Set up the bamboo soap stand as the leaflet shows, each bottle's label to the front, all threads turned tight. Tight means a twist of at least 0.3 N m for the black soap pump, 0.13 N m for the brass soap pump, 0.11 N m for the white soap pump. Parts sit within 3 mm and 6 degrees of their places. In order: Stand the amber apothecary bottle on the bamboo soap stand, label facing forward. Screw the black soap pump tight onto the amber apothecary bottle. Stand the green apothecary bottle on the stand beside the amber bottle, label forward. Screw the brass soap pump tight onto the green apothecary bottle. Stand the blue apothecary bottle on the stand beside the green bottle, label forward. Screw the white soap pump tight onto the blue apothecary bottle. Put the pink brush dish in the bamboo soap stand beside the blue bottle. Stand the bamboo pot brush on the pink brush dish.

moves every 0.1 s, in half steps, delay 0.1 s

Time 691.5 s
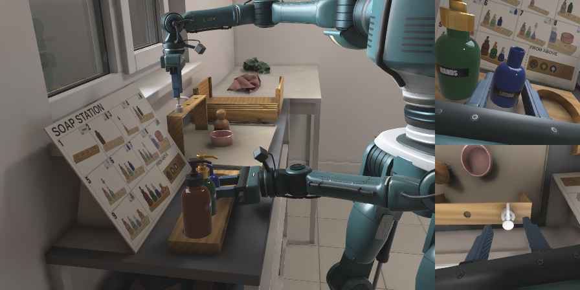C520 R464570557500600500495500400051e536510577 L486605464402512518518500598046e598583409

R500548500e494504497
R500546500500500500496e496506499
R500536500
R499520499
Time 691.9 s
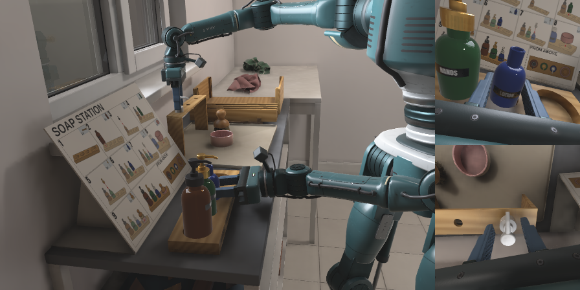C520 R463580558500600500495500400044e535512576 L486605464402512518518500598046e598584409

R500510500
hold
R500500500
R500500500500500500460
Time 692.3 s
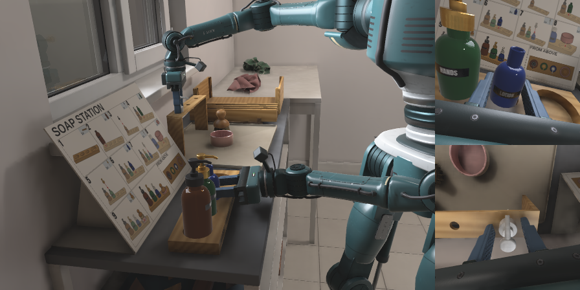C520 R463581558500600500495500400044e535512576 L486605464402512518518500598046e598584409

R500500500500500500460
R500500500500500500460
R500500500500500500466
hold
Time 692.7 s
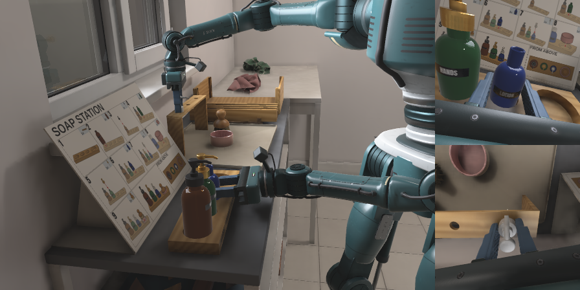C520 R463581557500600500495500400027e535512576 L486605464402512518518500598046e598584409

hold
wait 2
R500484500
R500464500
R499434499
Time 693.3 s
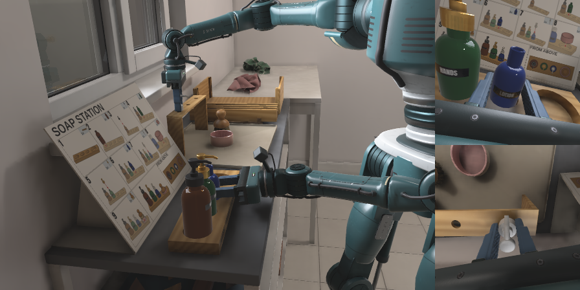C520 R463578558500600500495500400027e536511577 L486605464402512518518500598046e598584409

R499410496
R503400483
R511408465
R520448428500498500500
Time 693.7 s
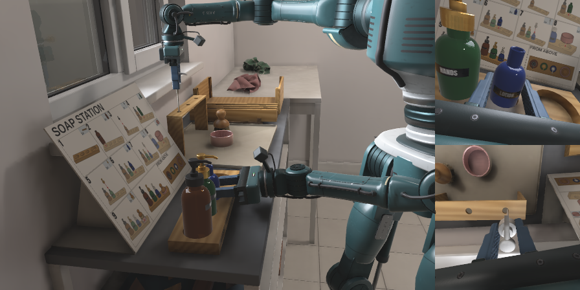C520 R464557554500600500496500400027e536507577 L486605464402512518518500598046e598584409

R527492399
R530514385e481496483
R530516382499498499500e474494475
R530516382e471490470
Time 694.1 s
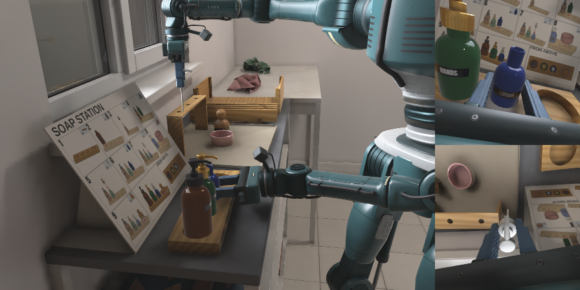C520 R471557530500600501497501400027e532506573 L486605464402512518518500598046e598583409

R532516383497498500500e467494465
R533512385
R533514385499498499500
R530514385500496500500
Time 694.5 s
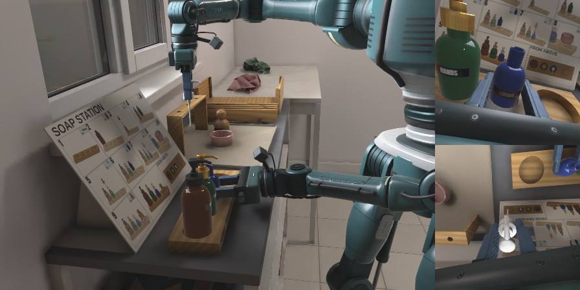C520 R478560504500600500498500400027e524505564 L486605464402512518518500598046e598584409

R530514382
R530514385497498500500
R530514387e463494424
R530514393
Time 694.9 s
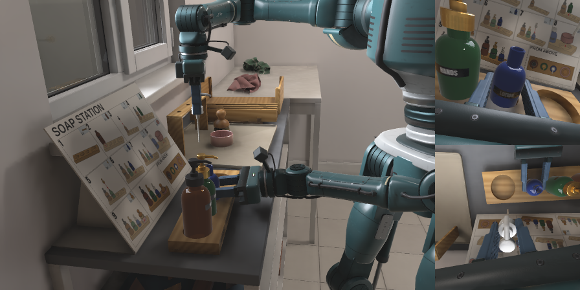C520 R485564479500600500500500400027e514505548 L486605464402512517518500598046e598584409

R527516404500498500500
R518518432
R508518465
R503512486
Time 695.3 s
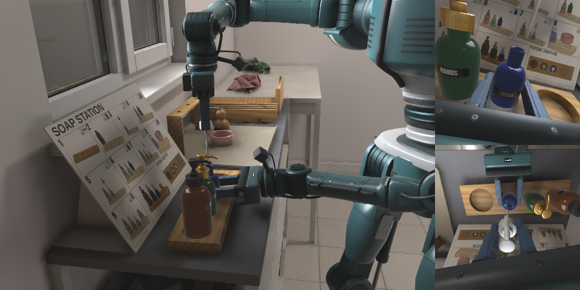C520 R489568463500600501501501400027e510506536 L486605464402512518518500598046e598584409

hold
hold
hold
R500506503500502500500
R499512504500504500500
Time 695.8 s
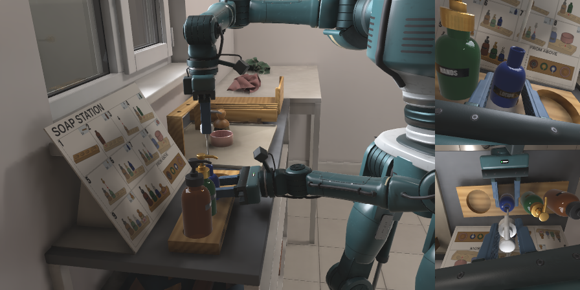C520 R489568463500600500500500400027e510507535 L486605464402512518518500598046e598584409

R499526504
R500542503
R503564500
R501578499
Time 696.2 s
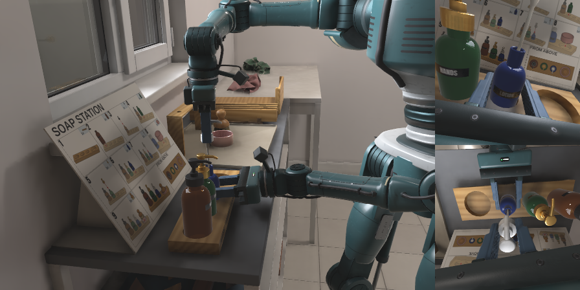C520 R489578464500600500499500400027e510511535 L486605464402512518518500598046e598584409

R500566500
R500542500
R500522500
hold
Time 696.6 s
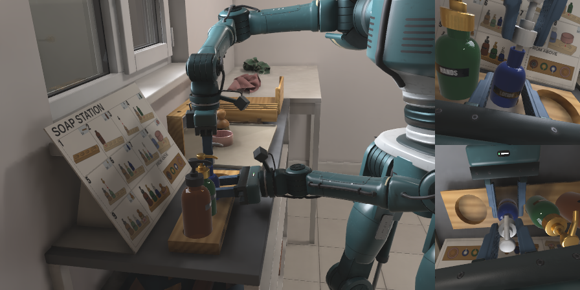C520 R489588463500600500499500400027e510516534 L486605464402512518518500598046e598584409

hold
hold
R501506499
R500512497
R499514499
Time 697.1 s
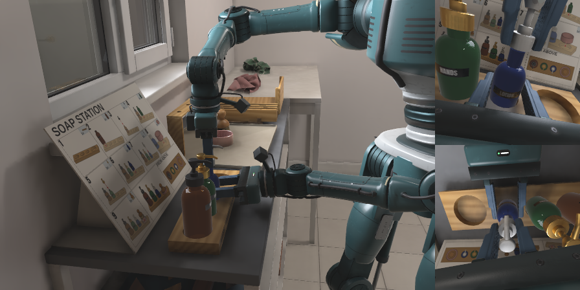C520 R489590463500600500499500400027e510517534 L486605464402512518518500598046e598584409

R500514500
R500510500
hold
hold
R500504500499530501500
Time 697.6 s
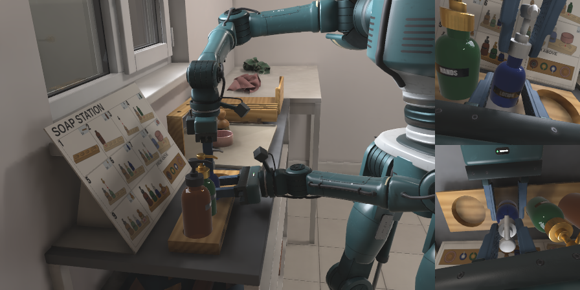C520 R489591463500600501499501400027e510517533 L486605464402512518518500598046e598584409

R499504499499564501500
R499504499497586500500e500500500
R496504499497600500500
R496504499499606501500
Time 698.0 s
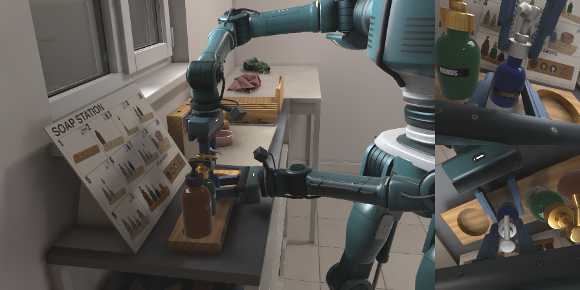C520 R489591463501600501451501413027e510517533 L486605464402512518518500598046e598583409

R496504499499606501500
R494504500499608501500
R493504501499608501500
R493504501499608501500e501502504
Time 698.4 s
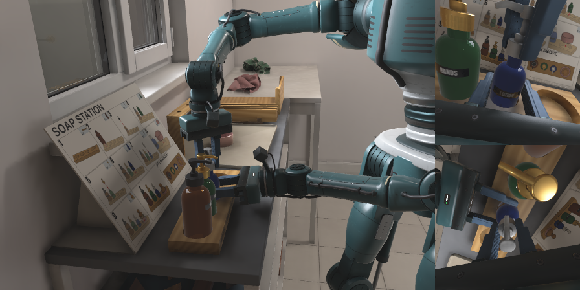C520 R489591463501600501403501475027e510519533 L486605464402513518518500598046e598583409

R493504501500608503500
R493504504500608503500
R493502504500608503500
R494502506500608503500e501498507
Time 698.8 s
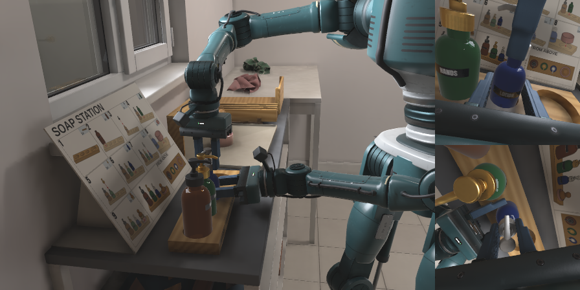C520 R489591463502600500415501553027e510520534 L486605464402513518518500598046e598583409

R494502506500610503500
R496502507500608503500
R496502507501608501500
R496502507501608501500
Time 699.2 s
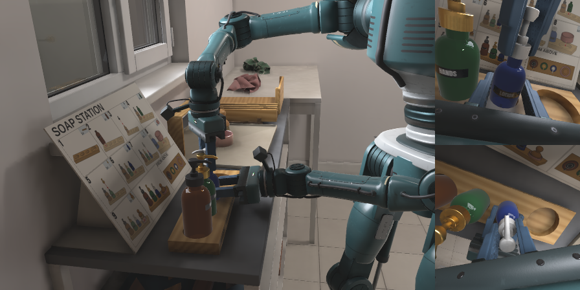C520 R489591463501600499480501598027e510520535 L486605464402512518518501598046e598583409

R497502508501608501500
R498502507501610501500e501502504
R498502507503608500500
R500502506503608500500
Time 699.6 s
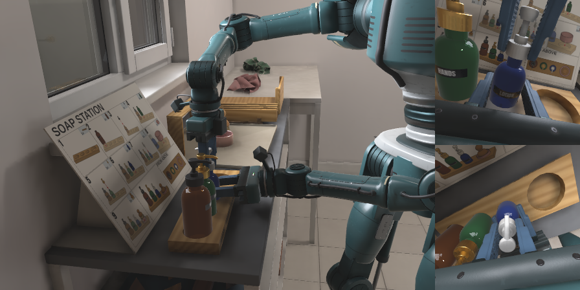C520 R489592464500600499558501582027e511521535 L486605465402512518518501598046e598583409

R501502504501606501500
R501502504501594501500e500502500
R501502504501574499500
R501500504501544499500
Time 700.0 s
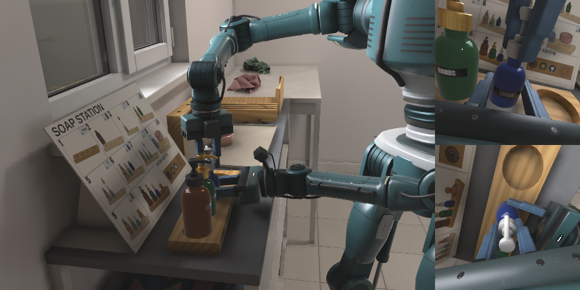C520 R489592464500600500597500523027e511522535 L486605465402512518518501598046e598583409

R501500504500516500500
hold
hold
R500500503503500500519
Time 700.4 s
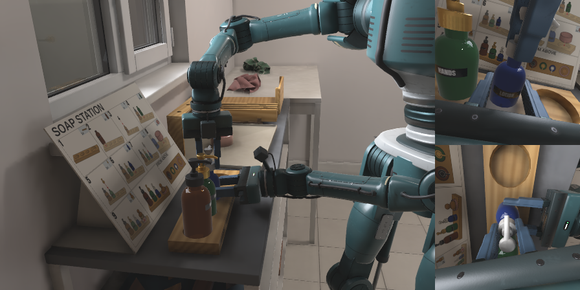C520 R489592464500600499599500510027e511523535 L486605465402512518518501598046e598584409

hold
R500500503
hold
R500496500500496500500
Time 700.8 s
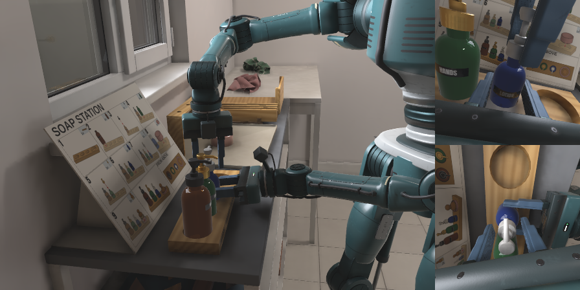C520 R489592464500600500599500510046e511522535 L486605464402512518518500598046e598584409

R499472499500464500500
R497448497500430500500
R497438497500406500500
R497444497500394500500
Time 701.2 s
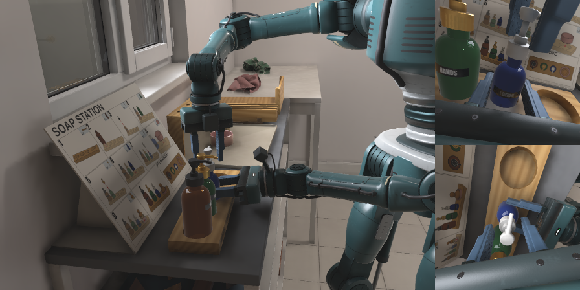C520 R489584464500600500590500545046e510518536 L486605464402512518518500598046e598584409

R499466499500390500500
R500490500501390499500e499486499
R500500500503390500500
R499500499500390500500
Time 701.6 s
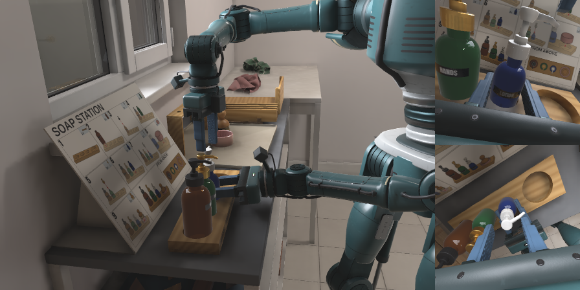C520 R489578464500600500527500596046e510515536 L486605464402512518518500598046e598584409

R500500500500390500500
R500504500500388500500
R500518500500388500500
R500534500500390500500
